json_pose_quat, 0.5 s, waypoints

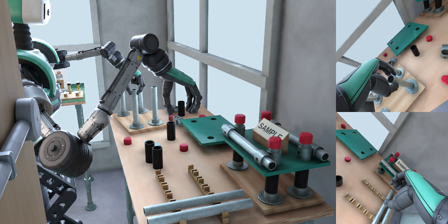R 462 -349 282, 0 0 -100, 99 16 0, 44, tips 15 18 125, 21 77 126, 3 76 126, -13 77 122, -28 79 109. L 437 234 194, -1 1 -100, -99 17 1, 19, tips 17 -30 124, 23 -64 125, 6 -64 125, -9 -40 60, -21 -39 54. Base. Camera 183 -1182 566, 27 91 -32, 96 -29 -3
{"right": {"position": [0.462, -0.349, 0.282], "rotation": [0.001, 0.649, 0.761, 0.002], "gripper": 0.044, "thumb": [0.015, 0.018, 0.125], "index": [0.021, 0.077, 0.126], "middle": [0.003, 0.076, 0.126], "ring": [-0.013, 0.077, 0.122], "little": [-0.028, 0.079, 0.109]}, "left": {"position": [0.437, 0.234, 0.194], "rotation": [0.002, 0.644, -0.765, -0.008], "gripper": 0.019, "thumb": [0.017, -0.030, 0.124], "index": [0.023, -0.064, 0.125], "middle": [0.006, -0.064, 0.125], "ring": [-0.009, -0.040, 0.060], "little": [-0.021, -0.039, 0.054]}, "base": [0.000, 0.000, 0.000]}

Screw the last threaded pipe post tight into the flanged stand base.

{"right": {"position": [0.463, -0.350, 0.282], "thumb": [0.015, 0.017, 0.125], "ring": [-0.013, 0.076, 0.122]}, "left": {"position": [0.439, 0.234, 0.194], "rotation": [0.000, 0.320, -0.947, -0.007], "gripper": 0.000, "thumb": [0.013, -0.052, 0.116], "index": [0.022, -0.053, 0.122], "middle": [0.006, -0.052, 0.120], "ring": [-0.010, -0.041, 0.057], "little": [-0.021, -0.041, 0.052]}}
